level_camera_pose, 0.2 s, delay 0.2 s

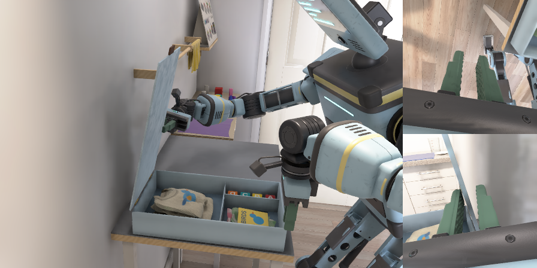R -114 413 1048, -33 -3 -94, -93 -16 33, 18. L 211 469 650, 0 100 0, 15 0 99, 18. Base. Camera 648, 1 38 92, 100 -4 0
R472603512467497406407484533018 L553617413500600500515500599018 B500500500

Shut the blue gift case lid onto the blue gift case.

R474604512472497404407478528015
